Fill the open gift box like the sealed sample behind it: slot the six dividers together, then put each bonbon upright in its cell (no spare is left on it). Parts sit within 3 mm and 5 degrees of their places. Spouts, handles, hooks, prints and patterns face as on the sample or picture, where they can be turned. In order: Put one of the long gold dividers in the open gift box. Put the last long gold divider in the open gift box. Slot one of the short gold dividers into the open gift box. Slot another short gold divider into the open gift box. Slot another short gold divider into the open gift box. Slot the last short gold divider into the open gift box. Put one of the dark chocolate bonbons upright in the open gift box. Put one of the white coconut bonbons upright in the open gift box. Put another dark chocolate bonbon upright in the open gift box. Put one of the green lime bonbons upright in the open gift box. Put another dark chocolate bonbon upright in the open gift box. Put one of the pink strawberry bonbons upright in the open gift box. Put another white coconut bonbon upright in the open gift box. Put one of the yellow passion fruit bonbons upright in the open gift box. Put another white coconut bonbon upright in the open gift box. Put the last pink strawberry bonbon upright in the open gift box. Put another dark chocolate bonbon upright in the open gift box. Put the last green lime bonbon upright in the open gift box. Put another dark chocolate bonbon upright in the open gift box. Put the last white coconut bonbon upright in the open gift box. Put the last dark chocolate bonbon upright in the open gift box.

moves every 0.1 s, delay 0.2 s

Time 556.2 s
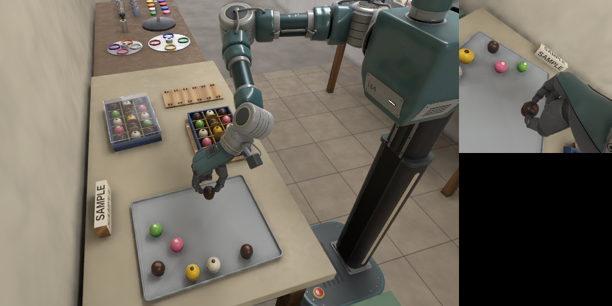C543 R489653382497600499401497485014t515527624i516567625m507544565r490542557l478541552e508580464

R506500556501514499500
R506500556501514499500
R506500555501514500500
R506500556501514500500
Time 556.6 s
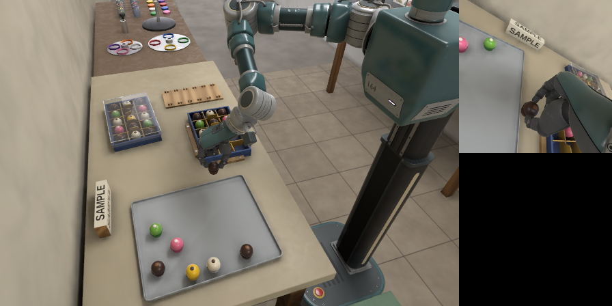C543 R491653405498600500400498504014t515527624i516567625m507544565r490542557l478541552e512580481

R506500555501514500500
R506500556500514500500
R506500555500514500500e527496543
R505504552501513500500e526497536
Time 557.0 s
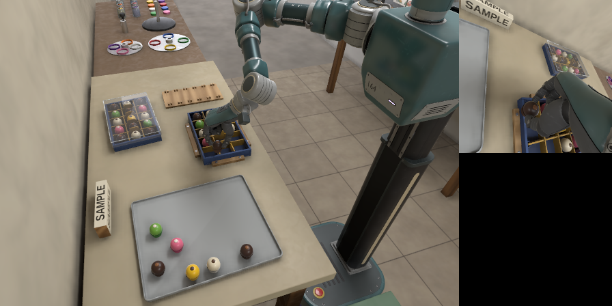C543 R493653428498600501403498524014t515527624i516567625m507544565r490542557l478541552e519580499

R505512545501512500500
R504520532501509500500
R503522516
R501516504500501500500
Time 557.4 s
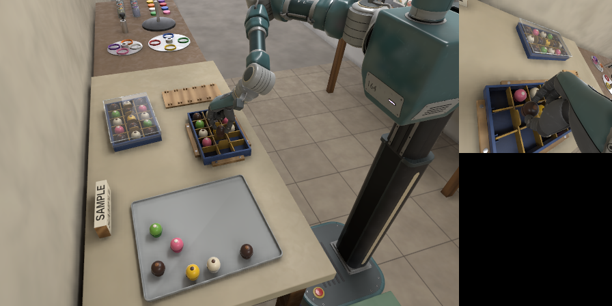C543 R495657448498600501409498540014t515527624i516567625m507544565r490542557l478541552e529580513

hold
R501501499
hold
hold
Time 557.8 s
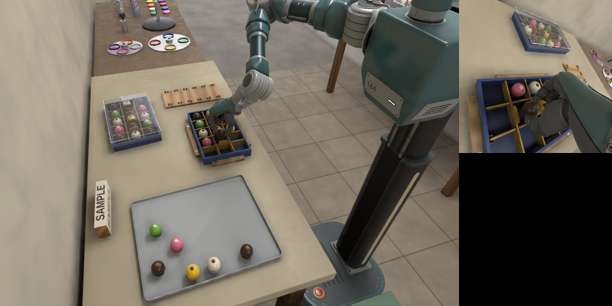C543 R496662451498600501409498542014t515527624i516567625m507544565r490542557l478541552e531582515

R501506499
R500512499
R500516499
R500513499
R501509499
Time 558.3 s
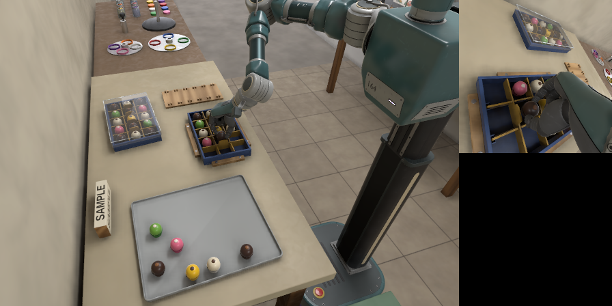C543 R495665451498600501409498542014t515527624i516567625m507544565r490542557l478541552e530583514

Rt501505499i500495499
R501501499t500502500i500498500
Rt500499500i500501500
Rt500499500
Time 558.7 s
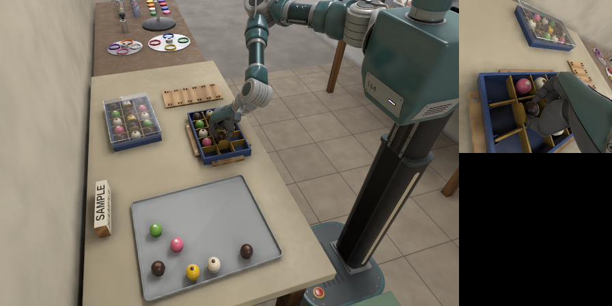C543 R495669451498600501409498542014t516527624i515567625m507544565r490542557l478541552e529585513

Rt500498500i500502500
hold
hold
R501497499
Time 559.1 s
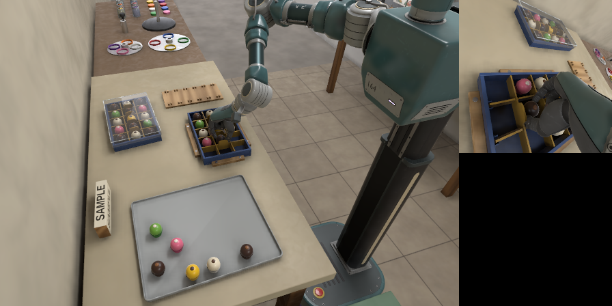C543 R495669451498600501409498542016t515526624i515569625m507544565r490542557l478541552e529585513

hold
R501497499i501501500
Ri501500500
Ri500499500
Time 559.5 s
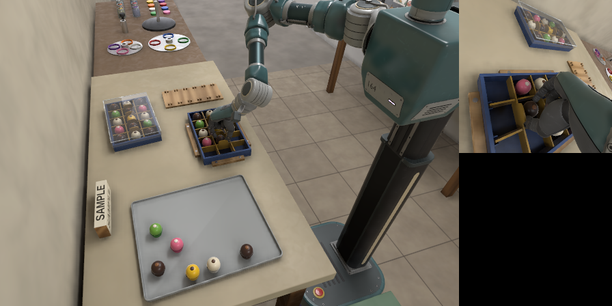C543 R495668450498600501409498542017t515525624i515570625m507544565r490542557l478541552e529585513

hold
hold
R502490500t500499500i500501500
R501481498
R496473487500498500500t500498500m500500502r500500502l500500502
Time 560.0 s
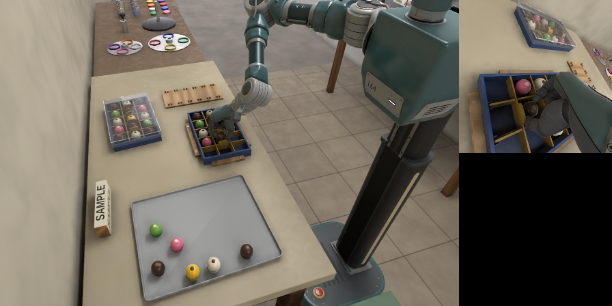C543 R495668450498600501409498542017t515525624i515569625m507544565r490542557l478541552e529585513

R490473474500496500500t500498500i500501500m500499505r500498503l501498503
R483480459500494500500i500502500m500500506r500499506l501498503e477491471
R480492451500493500500t500499500m500500506l500499502
R478498447500492500500m500500504r500500504l500500502
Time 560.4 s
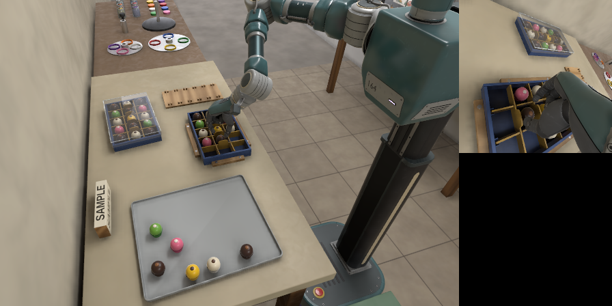C543 R493659446498600501408498540019t515523624i515570625m507544567r490541559l478541554e528582512

R479499447500492500500m500500503
R479499448500492500500r500500502l500500502
R479500447500492500500
R478500447500492501500l501500502
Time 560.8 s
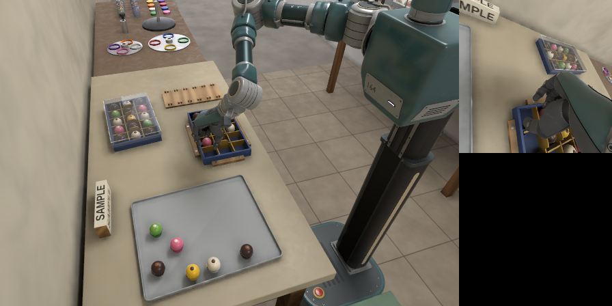C543 R484657426498600501405498530021t515522624i515572625m507544573r490540565l478540556e517581495

R479499447500492501500
R479499448499492501500
R479499448499492500500l500500501
R478500448500492500500
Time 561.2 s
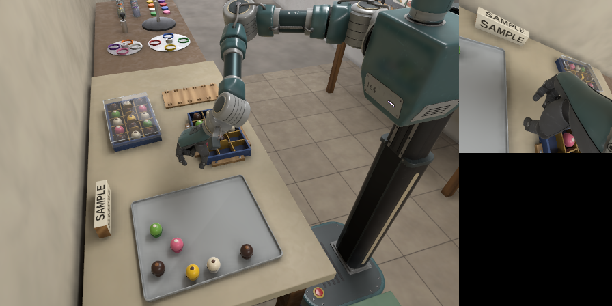C543 R475657405498600501402498520021t515522624i516572625m507544574r490540566l479539559e511582478

R478499447500492501500
R479500447500492501500
R479501448499492501500
R480505452499493500500
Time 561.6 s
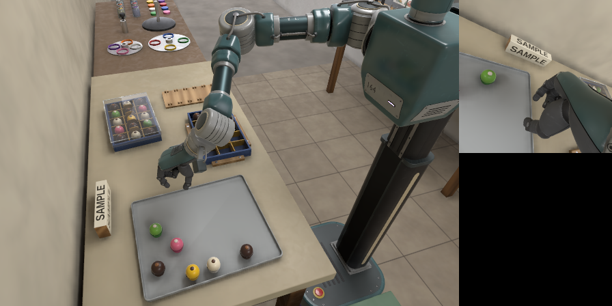C543 R465657384498600501400498509021t515522624i516572625m507544574r490540566l478539559e508583459

R482510458500494500500
R489515473500496501500
R496517488
R500512499
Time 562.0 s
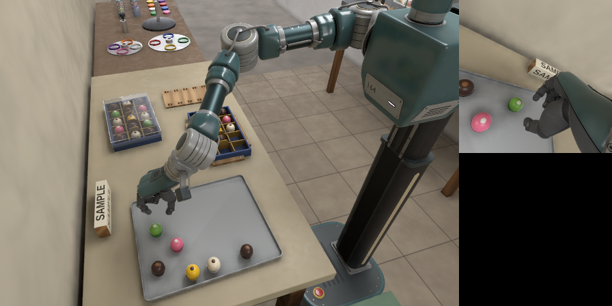C543 R456659365499600500400499499021t515522624i516572625m507544574r490540566l478539559e510587441

R501505501
hold
hold
hold
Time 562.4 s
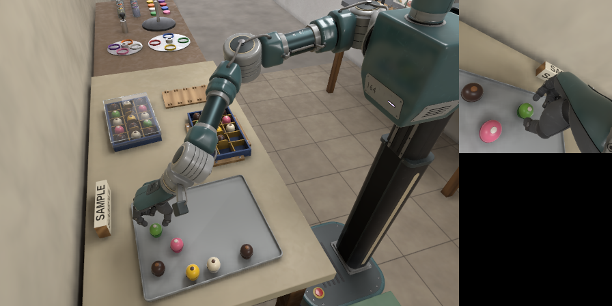C543 R455664362498600500400498497021t515522624i516572625m507544574r490540566l478539559e512590436

R500503500500499500500
R499507501
R500511501
R501512500t500503500i500498500
R501509500t500505500i500496500
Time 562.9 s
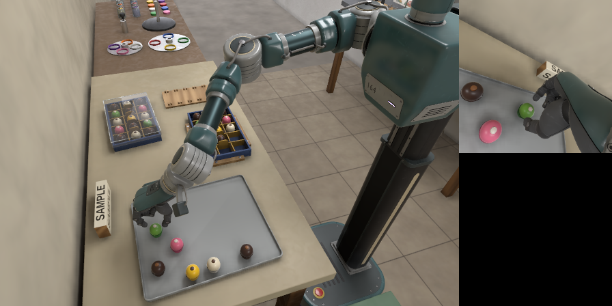C543 R455665362497600500400497496021t515522624i516572625m507544574r490540566l478539559e512591436

R501506499t500505500
Rt500504500i500496500
Rt500500499i499500500
Rt500504499i500495499m500500499r500500499l501500499
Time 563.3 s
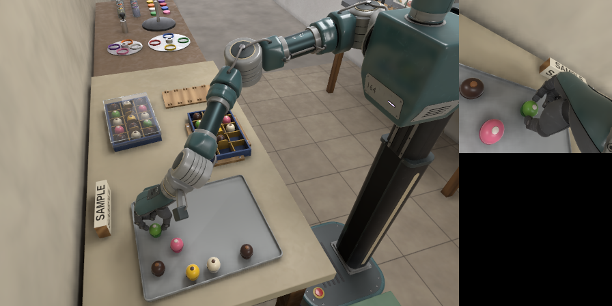C543 R454669362497600500400497496016t515526624i516569625m507544574r490540566l478539559e513593436

Rt501506498i501493498m500500497r500500497l501500497
hold
R502494500t501506499m500500497r500500497l500500497
R502485500t500506499m500500497r500500497
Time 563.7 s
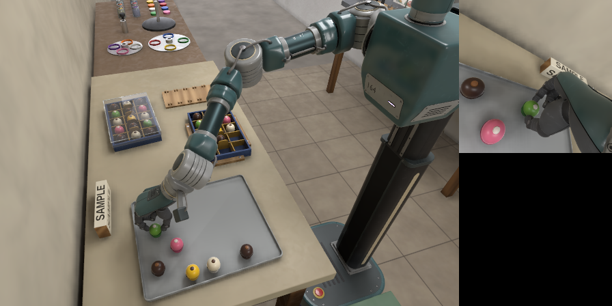C543 R454669362497600500400497496015t515526624i515568625m507544573r490540565l479539559e513593435

R502471503m500500497l500500498
R505459507500501500500m500500497r500500497l501501498
R512460519500503500500
R521474535500505500500m500500497r500501498l500501498
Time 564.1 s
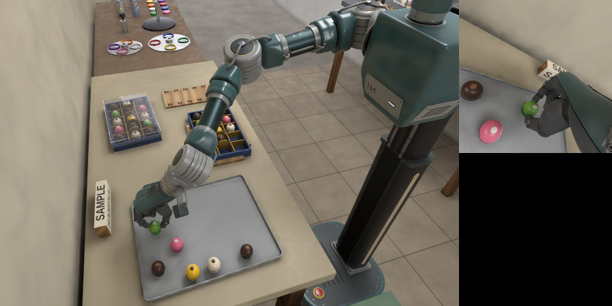C543 R455664362497600500400497496014t515527624i516568625m507544569r490540561l479540555e512590437

R528490548500507500500
R530498552500508500500
R531500552500508499500r500501499
R530500551501507499500
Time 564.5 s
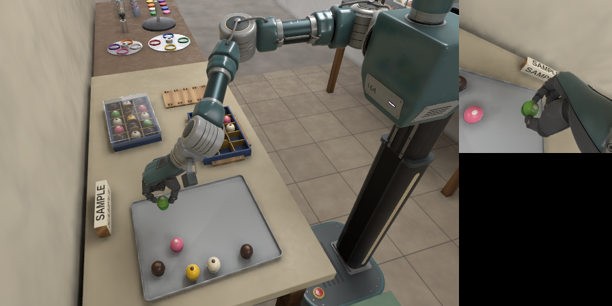C543 R462653374497600500400497502014t515527624i516568625m507544565r490541558l479541553e508582452

R530500551501507500500
R531501552501508500500
R531501552500508499500
R530501552500508499500
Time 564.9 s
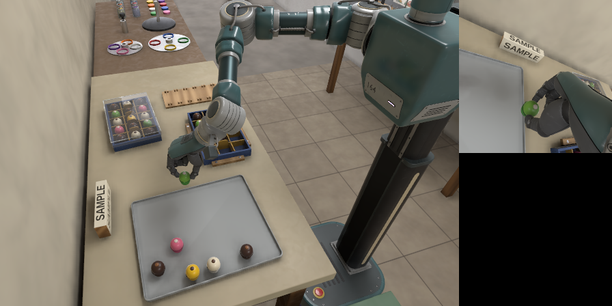C543 R473653395497600500401497512014t515527624i516568625m507544565r490542558l478541552e509580471

R530501552501508499500
R530500551501508500500
R530500551501508500500
R530500551501508500500
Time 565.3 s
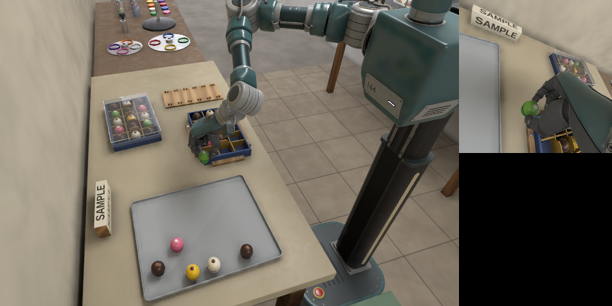C543 R485653416497600500403498523014t515527624i516568625m507544565r490542558l478541552e514579489

R531500551501508499500
R530500551500507500500
R529506548500507500500
R525514542501506500500e530503533
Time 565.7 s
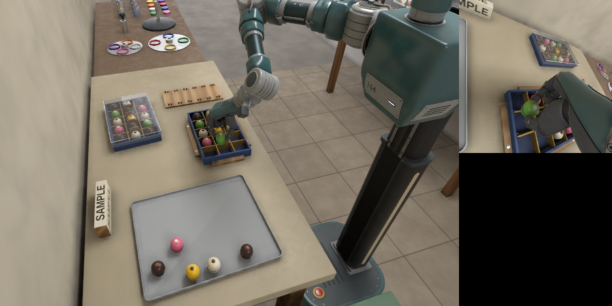C543 R497653436497600501406497534014t515527624i516568625m507544565r490542558l478541552e523580506

R518521529501505499500e520504521
R509523514e508505507
R503518503e501506500
R501509499
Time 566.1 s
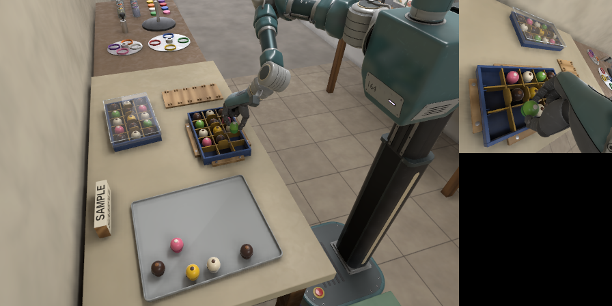C543 R507658453498600501409497542014t515527624i516568625m507544565r490542558l478541552e535581519

hold
hold
hold
R501505499
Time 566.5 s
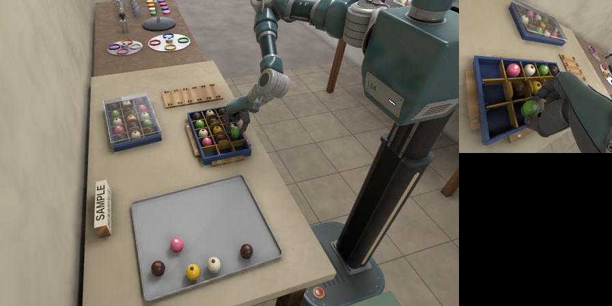C543 R508663454498600501409498542014t515527624i516568625m507544565r490542558l478541552e535583519

R500511499
R500514499
R500512499
R501508499
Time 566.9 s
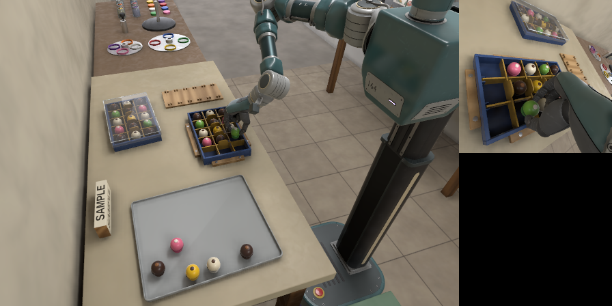C543 R508665454498600501409498542014t515527624i516568625m507544565r490542558l478541552e534584518

Rt500505499i500496499
Rt500502500i500499500
R501499499t500499500i500501500
R501498499t500498500i500501500
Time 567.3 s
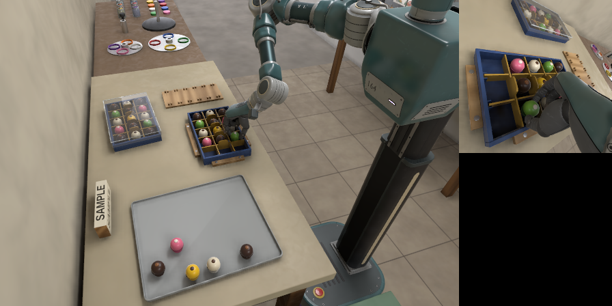C543 R507669454498600501409498542014t515527624i516568625m507544565r490542558l478541552e533585517

hold
hold
hold
R501498500
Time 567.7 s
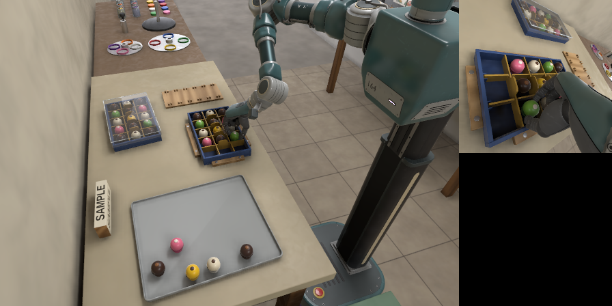C543 R507668454498600501409498542016t516526624i515570625m507544565r490542558l478541552e533585518

Rt499497500i500501500
R502498499
hold
Ri500499500
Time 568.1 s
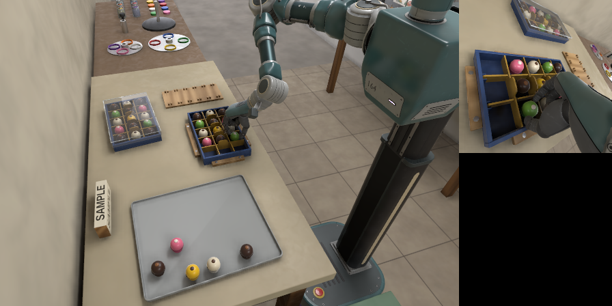C543 R507668455498600501409498542017t515525624i515570625m507544565r490542558l478541552e534585518

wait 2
R501491500
R501481497t499497501
R502473486500497500500t500497500i500501500m500500502r500499502l500499501
R503472472500493500500i500502500m500499505r500500503l501498503
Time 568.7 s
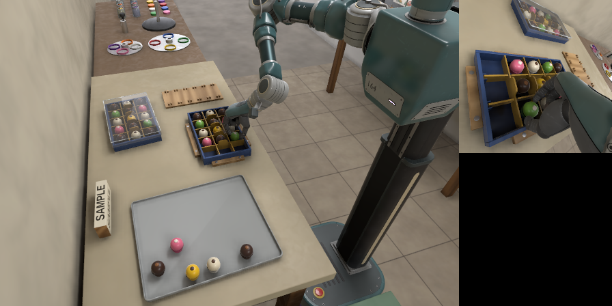C543 R508667454498600501409498542018t515524624i515569625m507544565r490542558l478541552e534584518

R503481457500490500500t500499500i500502500m500500506r500500504l501498503
R504492447500488500500i500502500m500500506r500500504l500499504e468501461
R504499443500487500500r500501503l500500503e467503453
R504499443500487501500m499500503r500500502l500500503e470501452
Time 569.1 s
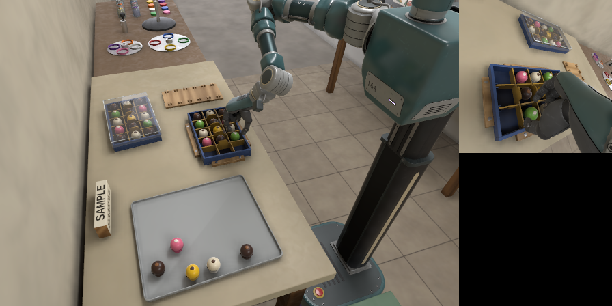C543 R508657445498600501406498535021t515521624i515571625m507543569r490541561l479539555e529582513

R505499443500487500500r500500502e475503451
R506500443500487500500
R505500443499487500500r500499501l500500501
R505500443499487500500r500499501
